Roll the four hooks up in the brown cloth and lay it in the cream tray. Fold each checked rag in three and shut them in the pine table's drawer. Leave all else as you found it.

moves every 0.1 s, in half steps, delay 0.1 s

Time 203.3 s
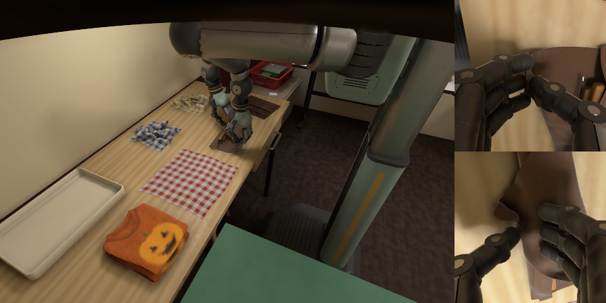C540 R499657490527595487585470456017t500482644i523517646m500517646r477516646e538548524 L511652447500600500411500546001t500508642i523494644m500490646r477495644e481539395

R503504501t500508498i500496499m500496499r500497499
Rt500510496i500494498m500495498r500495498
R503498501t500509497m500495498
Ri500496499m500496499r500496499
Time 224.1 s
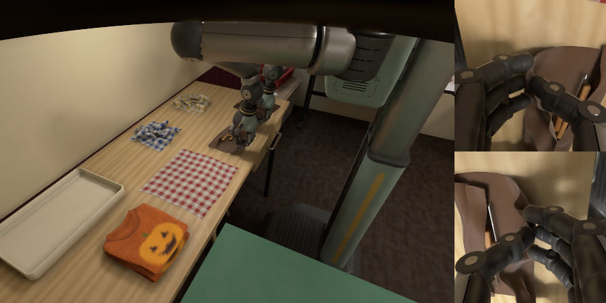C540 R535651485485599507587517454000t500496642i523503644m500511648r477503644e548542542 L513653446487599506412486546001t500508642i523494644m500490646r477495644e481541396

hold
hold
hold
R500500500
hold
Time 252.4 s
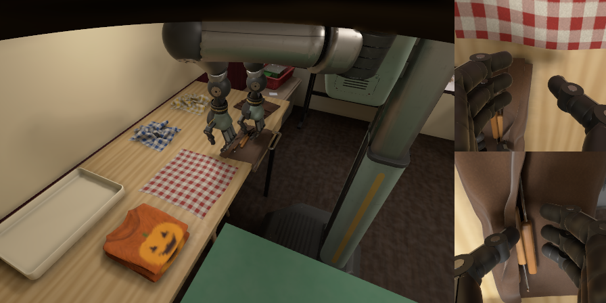C540 R525657470496600502589504454020t500480645i523518647m500518647r477518647e541548529 L492650440500600500411500546035t500527645i523474646m500474647r477474646e481536380

R511502496
R510502497
hold
R503498501
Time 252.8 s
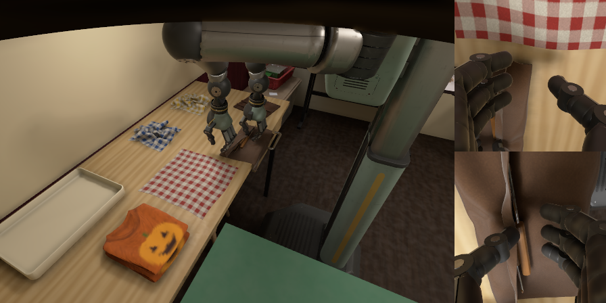C540 R527657469496600502589504454021t500480645i523518647m500518647r477518647e541549529 L493650440500600500411500546035t500527645i523474646m500474647r477474646e481536380

hold
hold
hold
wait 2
R506498499
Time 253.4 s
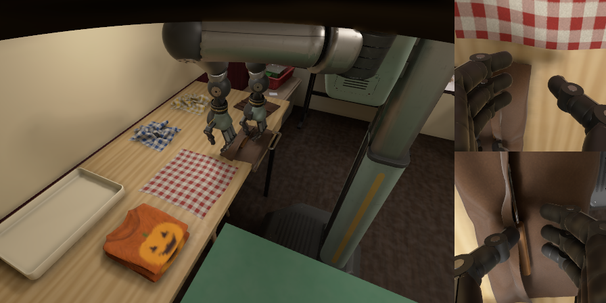C540 R527657469496600502589504454021t500480645i523518647m500518647r477518647e541549529 L492650440500600500411500546035t500527645i523474646m500474647r477474646e481536380

R510498497
R513500495
R513500495t500499500i500501500m500501500r500501500
R513496495
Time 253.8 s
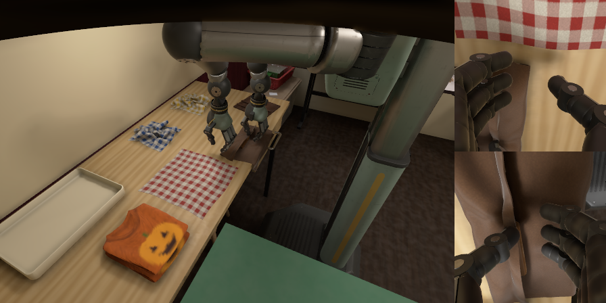C540 R529657468496600502589504454021t500480645i523518647m500518647r477518647e541549529 L492650440500600500411500546035t500527645i523474646m500474647r477474646e481536380

R512492493t500498500i500502500r500502500
R512488493498500501500m500502500
R513486495 L504498500t500501500i500499500m500499500r500499500
R518486499499500498500t500497500i500503500m500503500r500503500 L512498500
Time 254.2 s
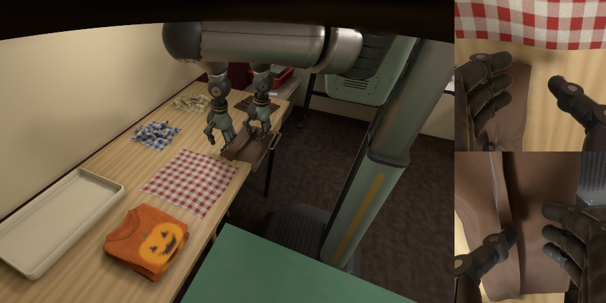C540 R531656467496600502589504454024t500479645i523520647m500520647r477520647e540549528 L493650440500600500411500546035t500527645i523474646m500474647r477474646e481536380

R522486501t500498500i500501500m500501500r500501500 L522498498t500502500i500498500m500498500r500498500
R527486503t500496500i500504500m500504500r500504500 L541498494t500502500
R531486505499500498500t500499500i500501500m500501500r500501500 L556496493m500498500
R536484506t500496500i500504500m500504500r500504500 L568496493t500502500i500498500m500498500r500498500
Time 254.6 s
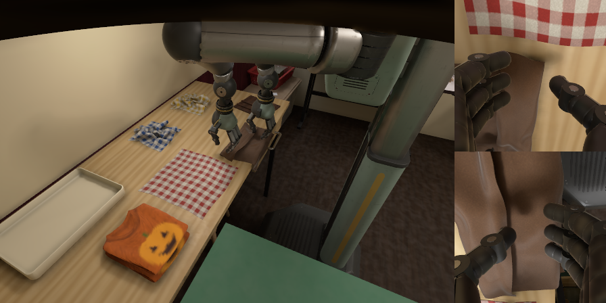C540 R536652467497600501589503454030t500476645i523523647m500523647r477523647e541548530 L500649438499600500411500546039t500529645i523472646m500472647r477472646e481536381

R538484510499500498500t500499500i500501500m500501500r500501500 L577496492
R539486512499500498500t500495500i500504500m500504500r500504500e506488515 L582496489t500503500i500497500m500498500r500497500e498506529
R539486512t500499500i500501500m500501500r500501500 L584496490t500502500i500498500r500498500e501508537
R537488511499500498500t500496500i500504500m500504500r500504500 L580498490t500503500i500497500m500497500r500497500e501512541
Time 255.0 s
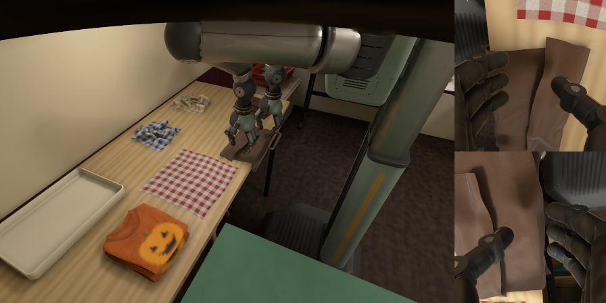C540 R544650469498600501589502454034t500473645i523525647m500525647r477525647e542546533 L515649437499600500411499546042t500531645i523471646m500471647r477470646e481538385

R533488508t500499500i500501500m500501500r500501500 L574498491t500502500i500499500m500498500r500499500e504512542
R528490509499500498500t500496500i500504500m500504500r500504500 L565496492t500503500i500497500m500497500r500497500e504510542
R523492507t500494500i500506500m500506500r500506500 L552498493e504512535
R514494504499500498500t500494500 L528498497e502506520
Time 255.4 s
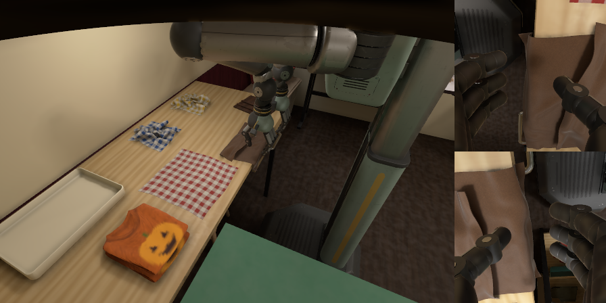C540 R551647471499600500589501454042t500470645i523529647m500529647r477529647e544544536 L531648435499600500411499546048t500533645i523468646m500468647r477468646e481540396

L511500498e500502507
hold
hold
hold
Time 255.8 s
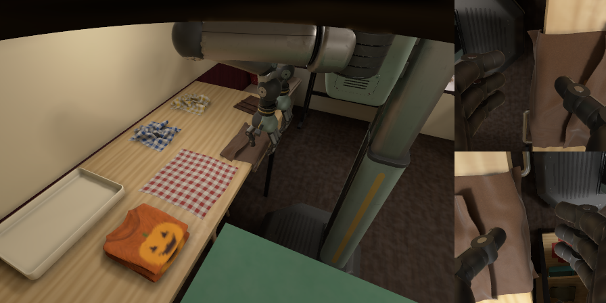C540 R551647471500600499589500454049t500466645i523533647m500533647r477533647e544544536 L532648435499600500411499546049t500534645i523467646m500467647r477467646e482541398

hold
R500498500 L500498500
R497500502 L497498502 B498500500
R493500504 L493500504 B495500500
R490498506 L490500506 B492500500
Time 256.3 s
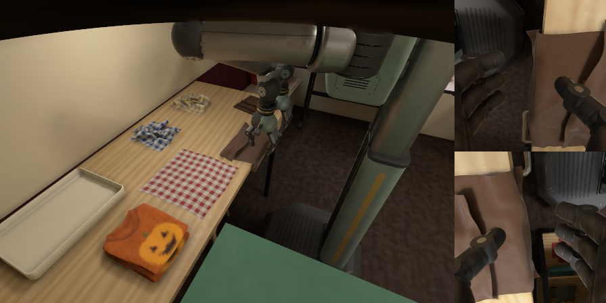C540 R551647471500600499589500454049t500466645i523533647m500533647r477533647e545544536 L532648435499600500411500546049t500534645i523467646m500467647r477467646e482540397

R485498506 L488498507 B490500500
R483498507 L484498509 B489500500
R480498509 L478498510 B488500500
R475498512 L475498512 B486500500
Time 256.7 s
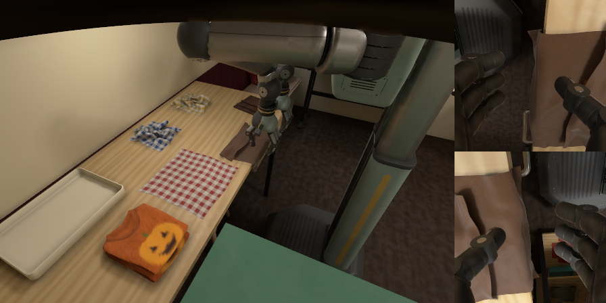C540 R551647471500600499589500454049t500466645i523533647m500533647r477533647e549544536 L532648435499600500411500546049t500534645i523467646m500467647r477467646e485540394

R473500514 L475498512 B485500500
R477498511 L475498512 B485500500
R477498511 L478498513 B485500500
R475500512 L475500512 B485500500
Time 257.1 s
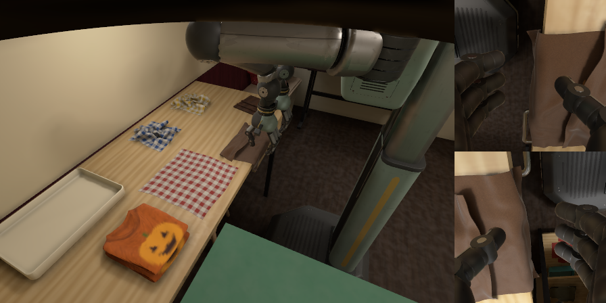C540 R551647471500600499589500454049t500466645i523533647m500533647r477533647e557543536 L532648435499600500411500546049t500534645i523467646m500467647r477467646e490539389

R478500513 L477498511 B486500500
R479498512 L477498511 B487500500
R483498510 L483498507 B489500501
R485500506 L486500508 B491500501
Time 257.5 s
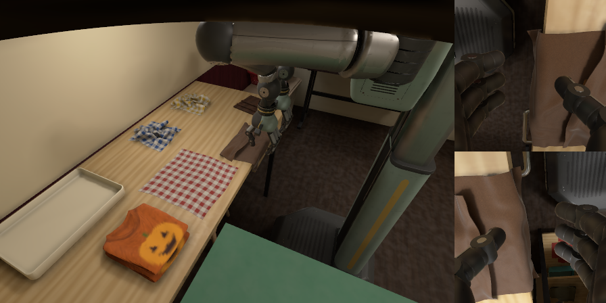C540 R551647471500600499589500454049t500466645i523533647m500533647r477533647e565542535 L532648434499600500411500546049t500534645i523467646m500467647r477467646e497538384

R489500504 L490500506 B493500500
R493498504 L493498504 B495500499
L497498502
hold
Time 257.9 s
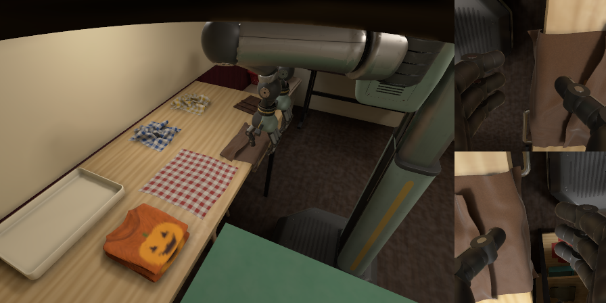C540 R551647471500600499589500454049t500466645i523533647m500533647r477533647e567542534 L532648435499600500411499546049t500534645i523467646m500467647r477467646e499538383

hold
R502500499
hold
hold
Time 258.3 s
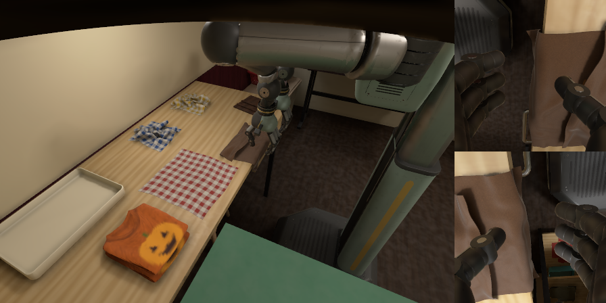C540 R551647471500600499589500454049t500466645i523533647m500533647r477533647e567542534 L532648435499600500411500546049t500534645i523467646m500467647r477467646e499538383

hold
hold
R502502499504500507500 L501506502
R502506499507500517500 L500516504499500498500i500501500m500501500r500501500
R502508499508500518500 L500522504
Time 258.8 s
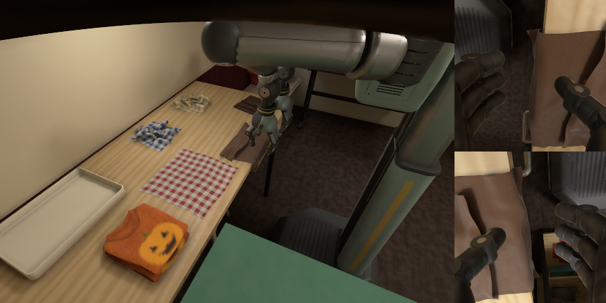C540 R551648471496600501589504454049t500466645i523533647m500533647r477533647e566542533 L532649435500600500411500546049t500534645i523467646m500467647r477467646e499539383

R500508500510500517500 L499524505499500498500t500499500
R499510498511500519500 L500526507498500497500
R499512498509500520500t500501500m500499500 L500526507i500501500r500501500
R499512498508500518500 L500524504501500497500
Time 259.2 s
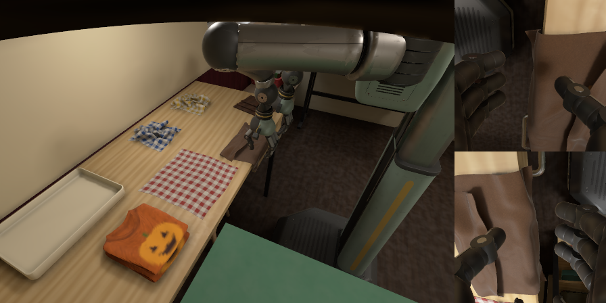C540 R551650471484598508587517455049t500466645i523533647m500533647r477533647e563543529 L532654436502600498411502546048t500534645i523468646m500468647r477468646e499543385

R500512500510500517500 L501520502
R500514500510500517500 L501516502
R500514500508500518500i500499500r500499500e478504455 L503514501500500500500
R498514501509500520500e474500444 L503512501
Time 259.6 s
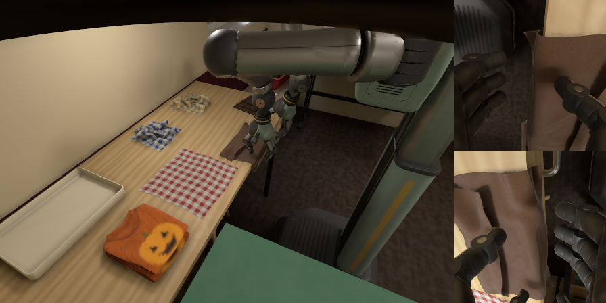C540 R550653472472595514584532456048t500466645i523533647m500532647r477533647e559547522 L531659437503600499411503546048t500534645i523468646m500468647r477468646e499546385

R497514499511500519500e471502431 L502510499
R499516498510500517500e473504427 L502508499
R500514500508500518500e482512430 L502506499
R502514499509500520500e482526430
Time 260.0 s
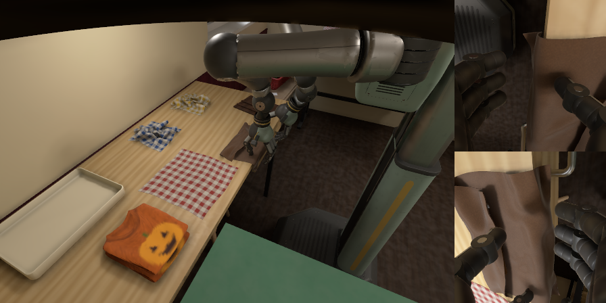C540 R549657472459589521579546459048t500466645i523532647m500532647r477532647e553547507 L532662437503600498411503546048t500534645i523468646m500468647r477468646e499548386

R502514499510498517500e485524428 L500500500
R502514499506498510500e494516450 L498500501
R500514500 L495498503
R498516501 L494498506
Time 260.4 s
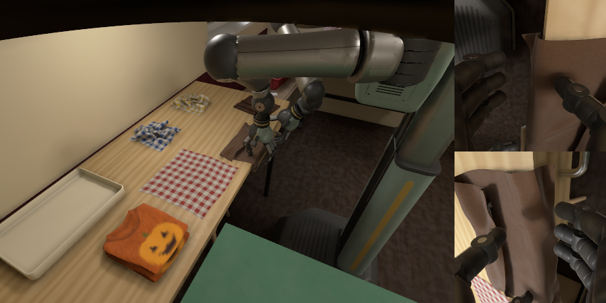C540 R548660472449582526573557463048t500466645i523532647m500532647r477532647e551552493 L531662437503600499411503546048t500534645i523468646m500468647r477468646e499548386

R499516503 L492498507
R501514502 L492498507
R501512502 L493498504
R503510501 L493498504
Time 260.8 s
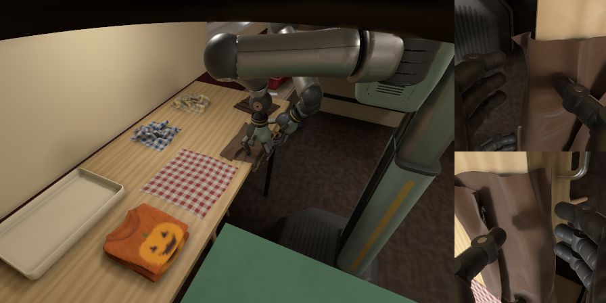C540 R547664472449582526573557463048t500466645i523532647m500532647r477532647e551555493 L529662438503600499411503546048t500533645i523468646m500468647r477468646e499548386

R503510501 L493498504
hold
L501500502
hold
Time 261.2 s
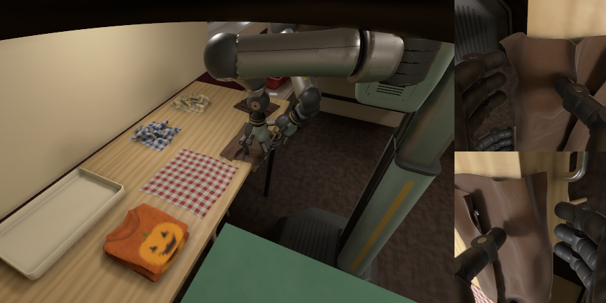C540 R547666472449582526573557463048t500466645i523532647m500532647r477532647e551556494 L527662439503600499411503546048t500533645i523468646m500468647r477468646e499548386

hold
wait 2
R502502499t500499500i500501500m500501500r500501500
R503504498
R504504500t500497500i500503500m500503500r500503500
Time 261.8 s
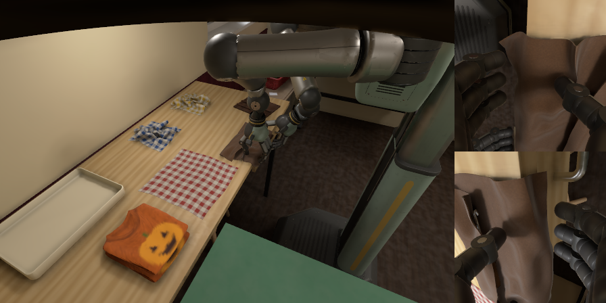C540 R547666472449582526573557463048t500466645i523532647m500532647r477532647e551556494 L527663439503600499411503546048t500533645i523468646m500468647r477468646e499548386

R504502500t500499500i500501500m500501500r500501500
R504502500t500496500i500504500m500504500r500504500
R504502500
R500502500 L499498503
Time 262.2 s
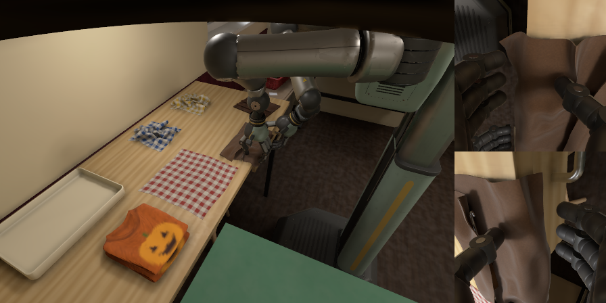C540 R548667472449582526573557463054t500464645i523535647m500535647r477535647e551557493 L527663439503600499411503546048t500533645i523468646m500468647r477468646e499548386

R498500501 L497498502
R498498504 L497498502
R498498504 L498498504
R497498502 L496498505
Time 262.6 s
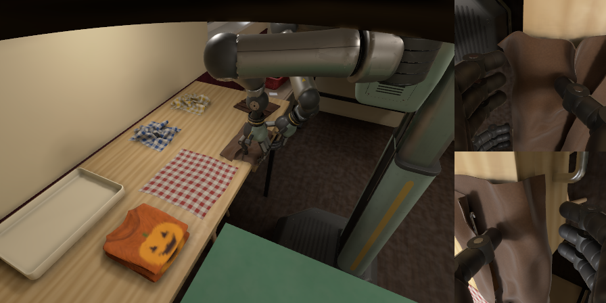C540 R547667473449582526573557463057t500462645i523536647m500536647r477536647e552557494 L526662439503600499411503546048t500533645i523468646m500468647r477468646e499548386

R497498502 L495498503
R498500504 L497498502
R498500504 L498500504
hold
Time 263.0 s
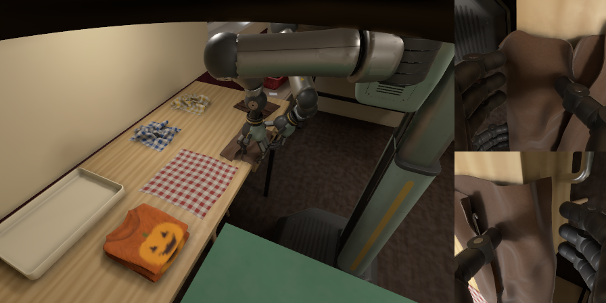C540 R546667473449582526573557463057t500462645i523536647m500536647r477536647e552556495 L525662440503600499411503546048t500533645i523468646m500468647r477468646e499548386

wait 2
L502498499
Lt500502500i500498500m500498500r500498500
R506498499 L504498500
R510498497 L506498499501500502500
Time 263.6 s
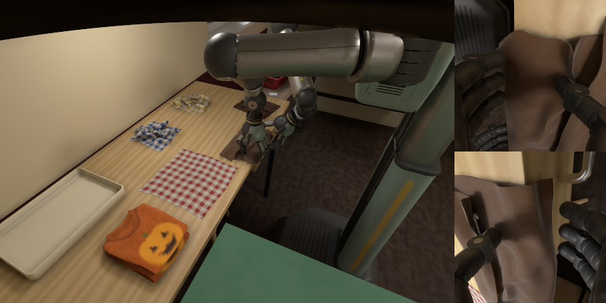C540 R545667473449582526573557463057t500462645i523536647m500536647r477536647e552556496 L525663440503600499411503546048t500534645i523468646m500468647r477468646e499548386

R510498494 L508500498502500503500t500504500i500496500m500496500r500496500
R510498494 L507500496t500502500i500498500m500499500r500498500
R511498496 L508500498501500502500t500505500i500495500m500496500r500495500
R510498497 L508500498500500504500t500502500i500499500m500499500r500499500
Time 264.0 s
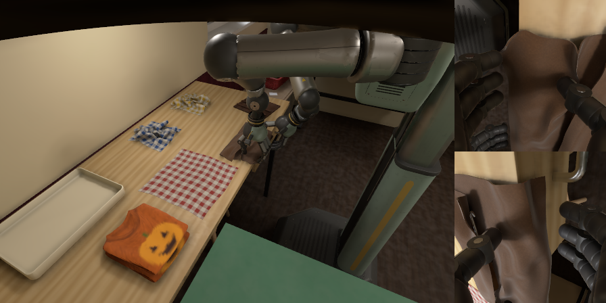C540 R547667472449582526573557463057t500462645i523536647m500536647r477536647e552557494 L526663440501600500411501546054t500536645i523465646m500465647r477465646e499548386

R506500499 L508502498503500510500t500505500i500496500m500495500r500496500
R504502500 L508504498508500514500t500502500i500499500m500498500r500499500
R503504501 L507506496509500516500t500505500i500495500m500495500r500496500e503504505
L507506496508498518500t500502500i500499500m500499500r500499500
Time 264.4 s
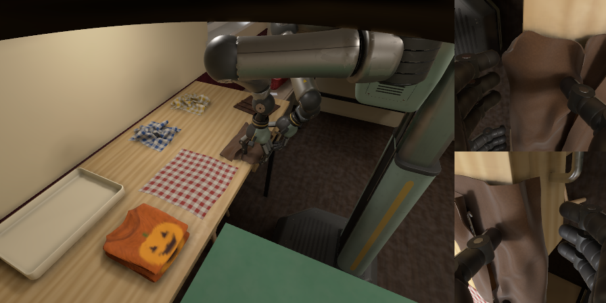C540 R548668472449582526573557463057t500462645i523536647m500536647r477536647e552558493 L527664439494600503411493546060t500539645i523462646m500462647r477462646e500549386

R501500502 L506506499508500518500t500505500i500495500m500496500r500495500
R498500504 L507506500509500516500t500502500i500499500m500499500r500498500
R495498503 L504506500509500516500t500504500i500496500m500496500r500496500
R497498502 L504508500507500517500t500501500i500499500m500499500r500499500
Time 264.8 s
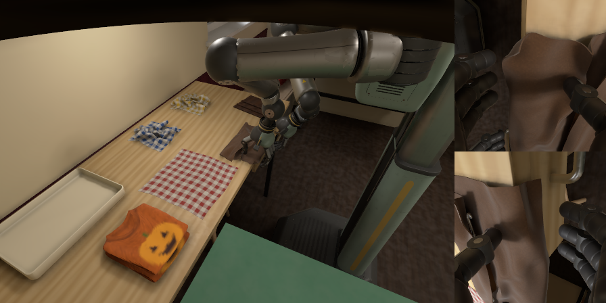C540 R547668472449582526573557463057t500462645i523536647m500536647r477536647e552558494 L528665439481598510413479545066t500543645i523459646m500459647r477459646e500551388

R497498502 L503508501507500517500t500502500i500498500m500498500r500499500
R498500504e503504517 L501506502509500516500t500501500i500500501m500500499e505528497
R498500504e504504519 L500506500509500516500m500500499
R497498502 L500504500507500517500t500499500m500501500e506534499
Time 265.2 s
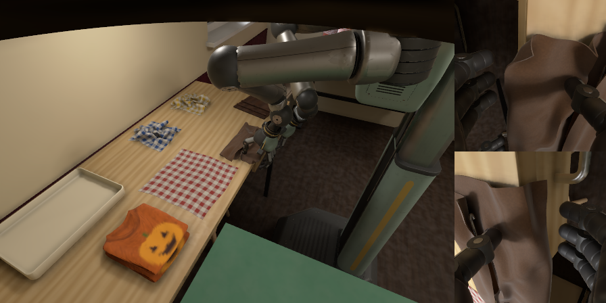C540 R546668473449582526573557463057t500462645i523536647m500536647r477536647e552558496 L527667439470594516416466543068t500544645i523457647m500458646r477458646e501555389

L501504502506500515500i500501499r500501500
R501498502 L501502502507500512500t500498500i500501499
L501502502506500510500t500497500m500502500r500502500
L501502502505500509500t500493500i500502500m500504500r500504500e507520496
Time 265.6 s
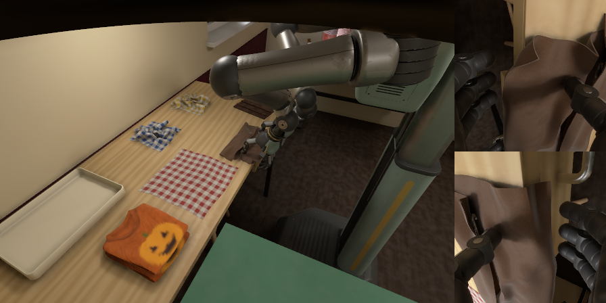C540 R545668473449582526573557463057t500462645i523536647m500536647r477536647e552557497 L527668439460589521420455541067t500543645i523459646m500459647r477458646e502561390

L501502502503500510500t500498500i500501500m500501500r500501500e505524497
L500502500503500510500t500500501
L503502501504500507500t500502500
hold
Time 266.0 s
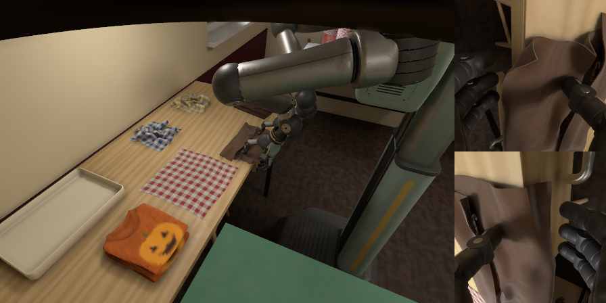C540 R545668473449582526573557463057t500462645i523536647m500536647r477536647e552557497 L526669440454586524424449539063t500541645i523460646m500460647r477460646e503566390

hold
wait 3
R502502499
R500504500 Lt500499500
R499502503 L500498500499500498500i500501500m500501500r500501500
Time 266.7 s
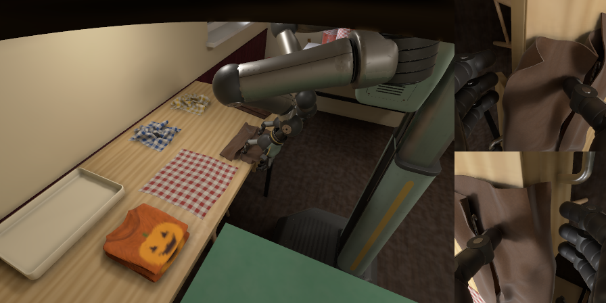C540 R545668473449582526573557463057t500462645i523536647m500536647r477536647e552558497 L526669440454586524424448539064t500542645i523460646m500460647r477460646e503566390

R499500503
R498500504
R495500503
R495500503t500501500 L501498502t500499500
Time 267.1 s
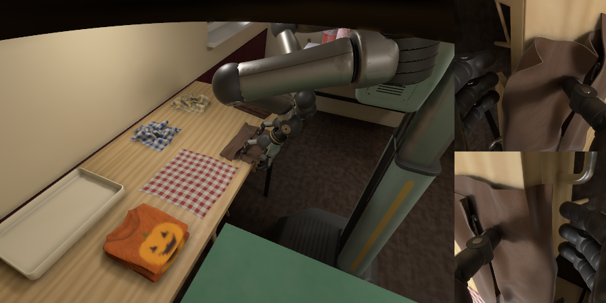C540 R545668474449582526573557463058t500461645i523536647m500536647r477536647e552557498 L526669439455586523424449540063t500542645i523460646m500461647r477461646e503565390

R498500504t500502500i500499500m500499500r500499500 Lt500498500i500502500m500501500r500501500
R499500503499502498500t500504500i500498500m500498500r500498500e503500517 L501496502498500497500t500497500m500502500r500502500
R501498502497502495500t500501500e507498531 L501496502t500499500i500501500m500501500r500501500
R501496502496500493500t500502500e507490535 L501496502498500497500t500498500i500501500m500501500
